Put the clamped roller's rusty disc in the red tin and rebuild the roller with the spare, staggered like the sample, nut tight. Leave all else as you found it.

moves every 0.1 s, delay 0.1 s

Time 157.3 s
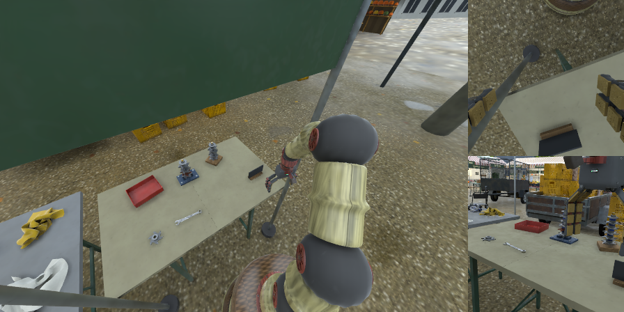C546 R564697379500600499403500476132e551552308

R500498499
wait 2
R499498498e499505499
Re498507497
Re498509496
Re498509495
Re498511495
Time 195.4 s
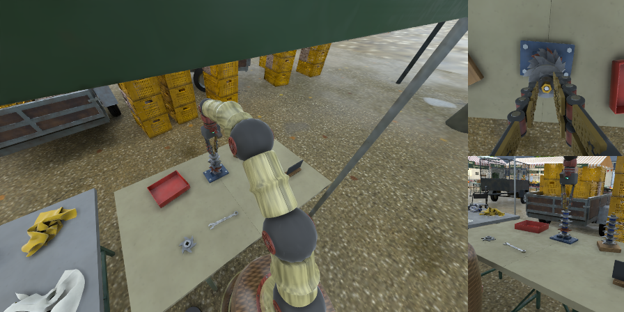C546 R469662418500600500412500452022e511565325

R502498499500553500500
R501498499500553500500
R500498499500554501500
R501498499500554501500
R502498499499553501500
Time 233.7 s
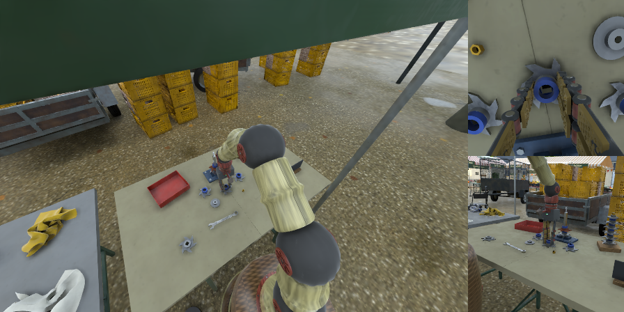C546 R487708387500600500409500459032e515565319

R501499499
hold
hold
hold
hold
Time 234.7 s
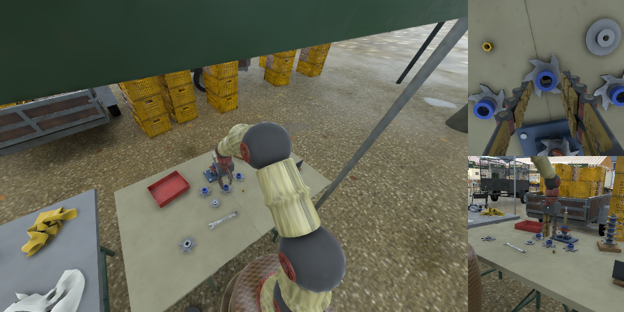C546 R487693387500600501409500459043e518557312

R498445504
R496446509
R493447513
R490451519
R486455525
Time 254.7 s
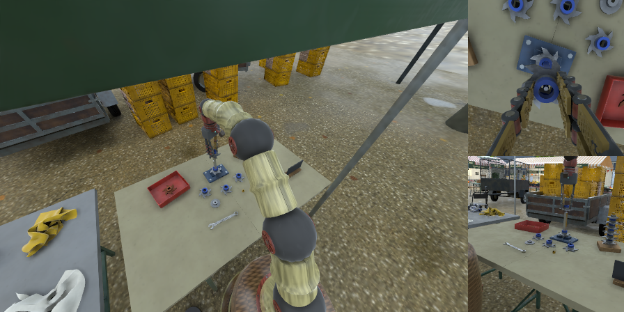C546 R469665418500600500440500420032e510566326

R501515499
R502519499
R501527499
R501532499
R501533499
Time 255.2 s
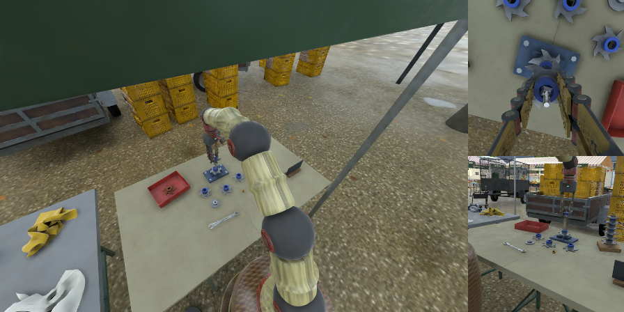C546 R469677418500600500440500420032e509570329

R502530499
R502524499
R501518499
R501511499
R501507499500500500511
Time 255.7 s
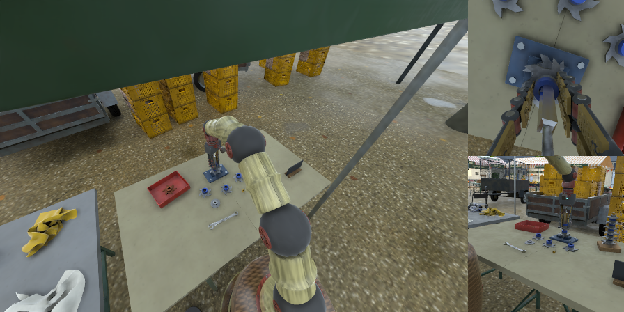C546 R469692418500600500440500420032e508575332

R501502499
hold
hold
hold
hold
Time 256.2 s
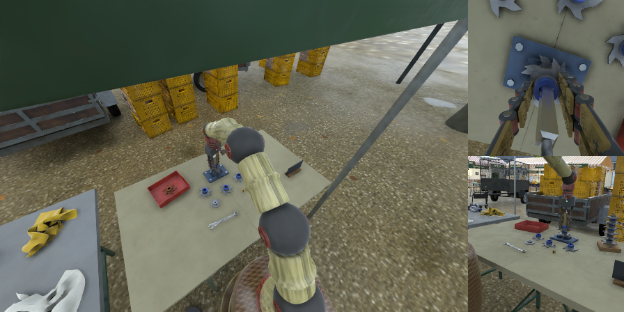C546 R469694418500600500440500420043e507576333

hold
hold
R502487499
R502473499
R501458499
R501450499
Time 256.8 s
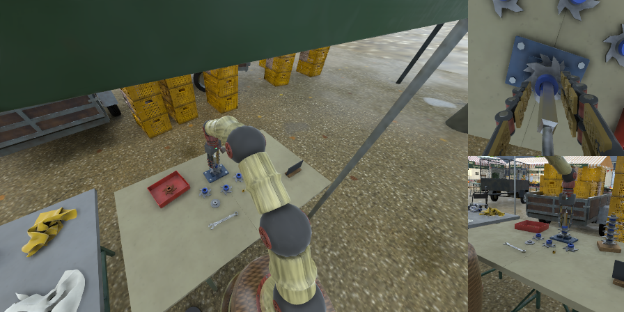C546 R469686418500600500440500420043e509572330

R501444500
R502445498500500500507
R504446495500503500500
R508451487500506500500
R517468473500508500500
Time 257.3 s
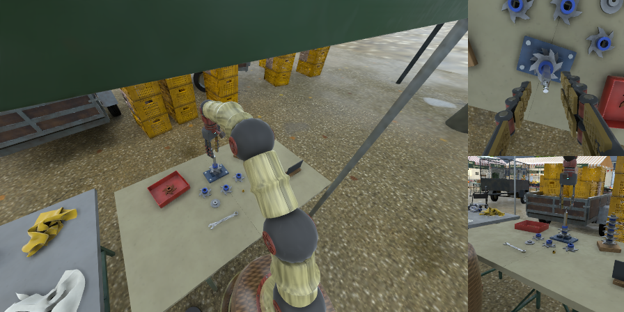C546 R470658417500600501438500422043e512561321

R524489459499510500500
R527508455499511500500
R525520458499512500500
R521533465499512499500
R517541472499512499500
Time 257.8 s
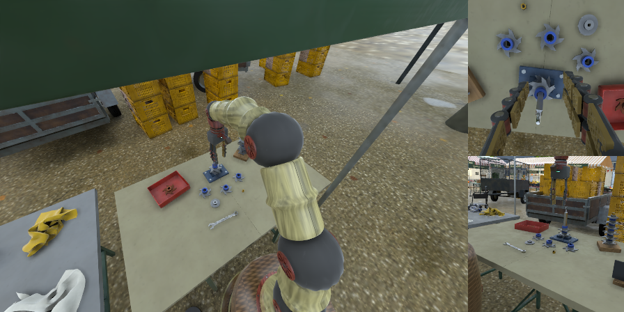C545 R481659397499600501424500436050e520550307

R512547480499512500500
R509549485500511500500
R507548490500510500500
R505545493500509500500
R503539496500507500500
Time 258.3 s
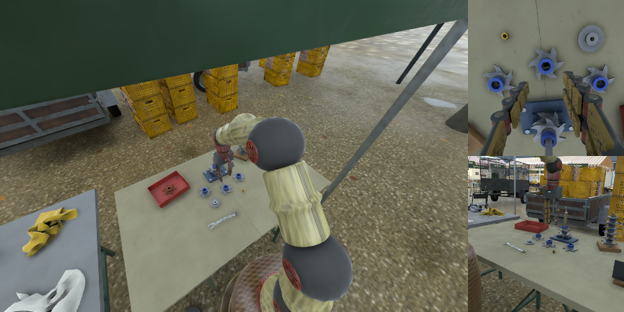C546 R487686388500600500412500453050e519555311

R502531497500505501500
R501521499501503501500
R502513499
R501505499500500500500
R501501499
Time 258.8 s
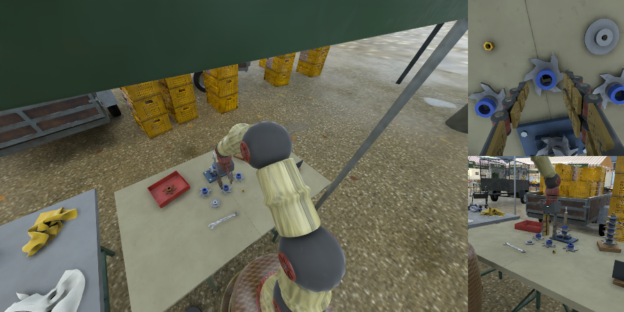C546 R487700387500600500409500459050e517560315

hold
hold
R502505499
R502512499
R501515499
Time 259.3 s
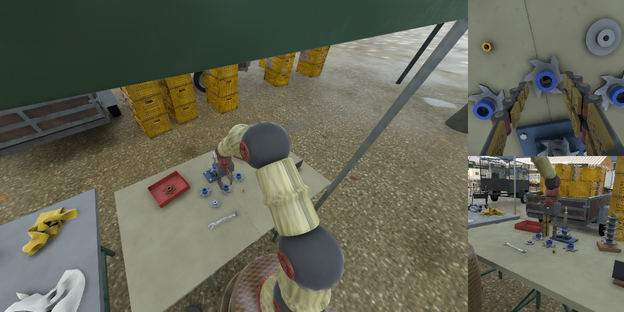C546 R487702387500600500409500459050e516562317

R501514500
R501511500
R501508499
R501503499
R501500499
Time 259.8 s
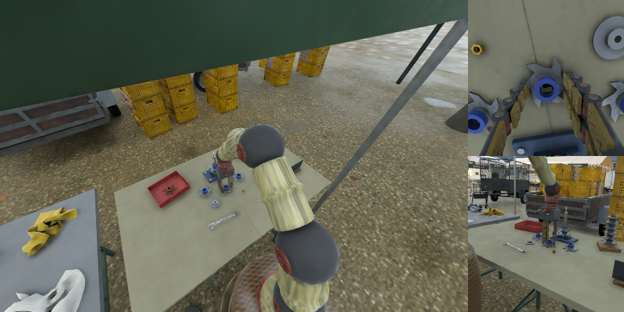C546 R487709387500600500409500459050e515565319

hold
R501499499500500500460
R501498500500500500460
R501498500500500500460
hold
R501499499501500500460
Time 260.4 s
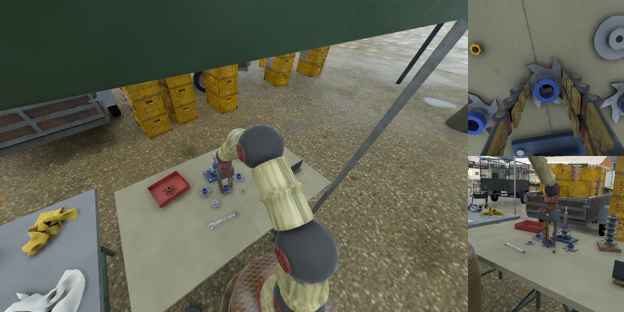C546 R487709387500600500409500459042e515565319

R501498499501500500460
R501498499500500500466
hold
hold
hold
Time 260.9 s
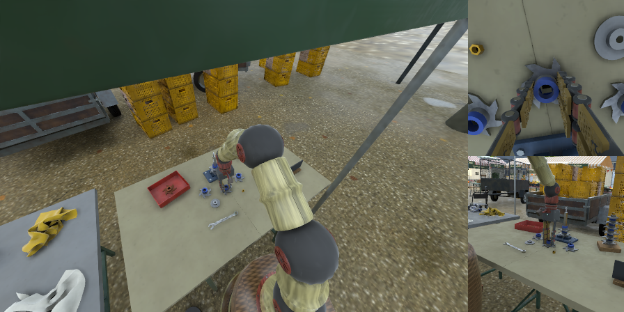C546 R487709387500600500409500459032e515565319

hold
hold
R501488499
R501476499
R501463500
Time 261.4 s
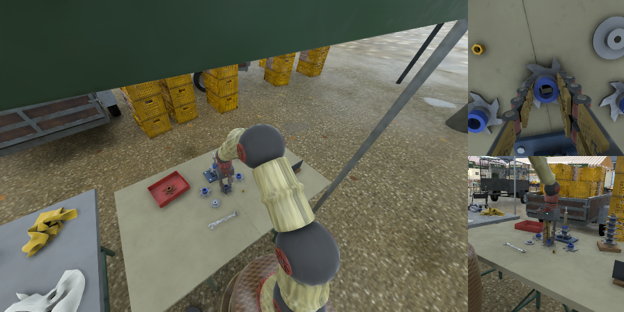C546 R487705387500600500409500459032e516562317

R501455499
R500449501
R499449503
R498449505
R497450507
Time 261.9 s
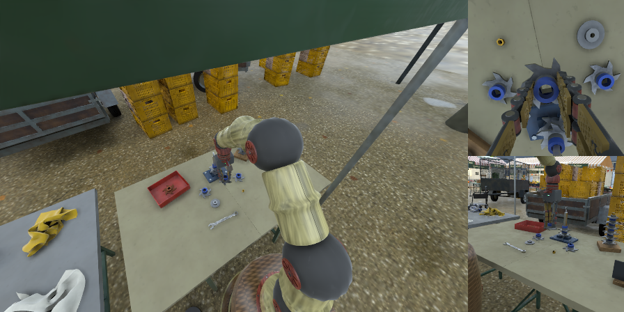C546 R486679388500600501409500459032e520552307

R494450511
R492451515
R489455520
R486460526
R482469531
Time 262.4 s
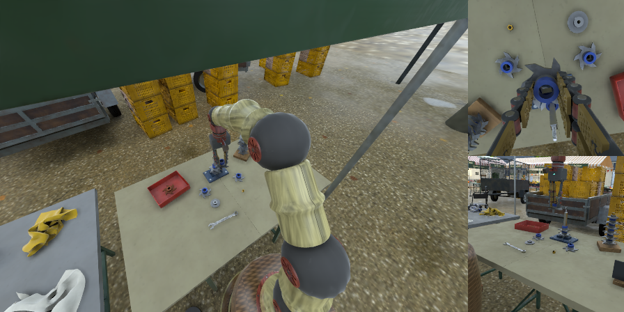C545 R481655398500600500409500459032e519550308

R480478536
R480489536
R481497533
R486506525501500501500
R492512516
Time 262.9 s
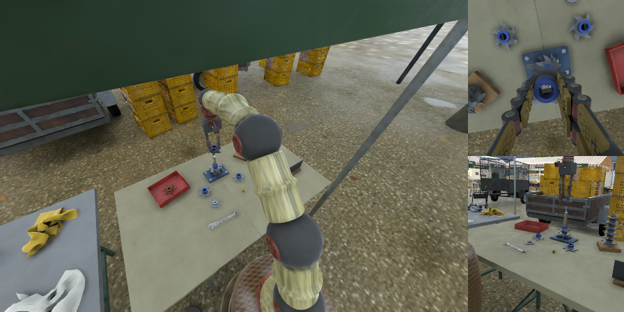C546 R470651416501600499409500459032e512561322

R497513507
R500510501
R501504499
hold
hold
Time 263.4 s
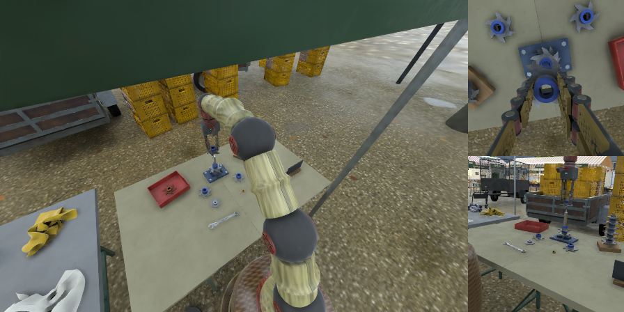C546 R469656418500600500409500459032e511563324

hold
R502504499
R501510499
R501516500
R501517500
R502516499
